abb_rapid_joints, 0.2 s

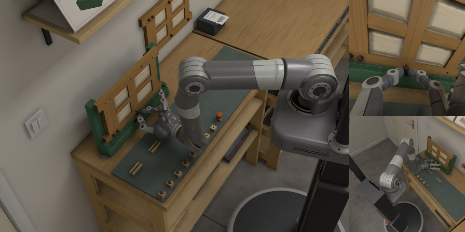R joints -19 80 -8 105 67 -99 119, 702 -24 77, 93 -35 -13, -32 -93 19, 10, tips 0 -20 176, 30 122 159, 0 14 178, -30 122 159. Torso joints 953. Base. Camera 113 1133 1505, 24 -62 -75, -95 -31 -5
MoveAbsJ [-19.1,80.4,-7.6,105.3,67.2,-98.9,118.6], vmax, fine, tool0;
g_MoveTo 9.9;
Set_thumb [0.0,-19.6,176.0];
Set_index [30.3,122.3,158.8];
Set_middle [0.0,13.5,178.5];
Set_ring [-30.3,122.4,159.0];
Set_torso [953.3];
Set_base [0.0,0.0,0.0];

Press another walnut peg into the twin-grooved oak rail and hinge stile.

MoveAbsJ [-19.1,80.5,-7.6,105.2,67.3,-99.0,118.6], vmax, fine, tool0;
g_MoveTo 5.2;
Set_thumb [0.0,-19.6,176.2];
Set_index [30.3,124.7,156.7];
Set_middle [0.0,7.5,178.5];
Set_ring [-30.3,125.1,157.1];
Set_base [0.2,0.0,0.0];
